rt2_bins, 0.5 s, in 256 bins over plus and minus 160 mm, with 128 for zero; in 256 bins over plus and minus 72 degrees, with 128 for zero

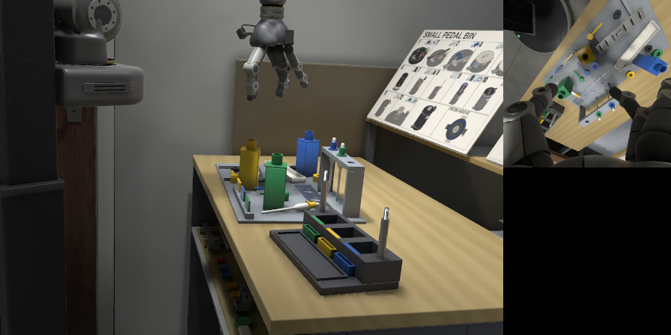R 486 -129 1099, 2 -1 -100, 98 20 2, 94, tips 0 -66 176, 30 125 157, 0 52 178, -30 125 157. Base. Camera -450 -1146 1234, 64 73 -24, 76 -65 6

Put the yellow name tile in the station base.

0 114 128 116 130 127 36 164 128 139 129 128 128 128 128 112 114 128 128 128 128 128 128
